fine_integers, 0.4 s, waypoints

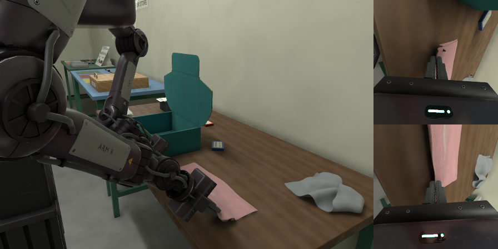R 288 -139 27, 69 0 -73, 73 1 69, 2. L 288 117 27, 68 1 -73, 73 0 68, 2. Base. Camera -32 -577 446, 46 83 -33, 88 -48 0
28828,-13949,2713,17727,17840,7067,210,28826,11717,2718,17780,17911,7068,219,0,0,0

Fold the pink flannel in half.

28271,-13945,2426,17572,17672,7314,1310,28211,11814,2519,17531,17643,7327,1319,-5,-15,-2
